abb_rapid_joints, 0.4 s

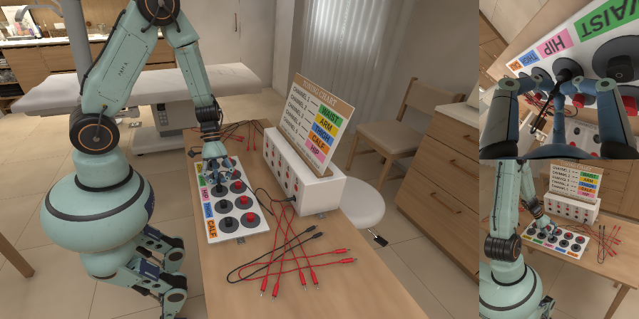R joints -15 25 135 -59 38 40, 306 -38 48, 0 -52 -86, 86 44 -27, 13, tips 0 -17 132, 9 5 128, -15 8 132. Torso joints 272. Base. Camera 232 -704 612, 18 80 -57, 97 -24 -2
MoveAbsJ [-15.3,24.8,134.7,-58.8,38.2,39.7], vmax, fine, tool0;
g_MoveTo 13.2;
Set_thumb [0.0,-16.6,132.4];
Set_index [9.1,5.0,127.6];
Set_middle [-14.6,8.5,132.2];
Set_torso [272.0];
Set_base [0.0,0.0,0.0];

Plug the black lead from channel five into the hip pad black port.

MoveAbsJ [-14.6,21.8,135.2,-56.6,39.3,36.1], vmax, fine, tool0;
g_MoveTo 17.4;
Set_thumb [0.0,-17.1,132.4];
Set_index [14.5,8.0,132.5];
Set_middle [-14.7,8.3,132.2];
Set_base [0.1,0.0,0.0];
